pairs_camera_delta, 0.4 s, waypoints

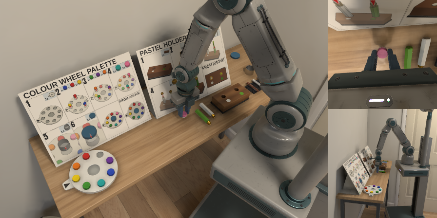R 84 14 1140, 1 68 74, 84 -40 36, 24. Base. Camera 893, 0 -67 -74

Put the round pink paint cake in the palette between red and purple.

position x=+0 y=-19 z=-21 rotation rx=+0.0 ry=+0.1 rz=+0.0 grip=-24 | base forward=+0 left=+0 turn_left=+0.0
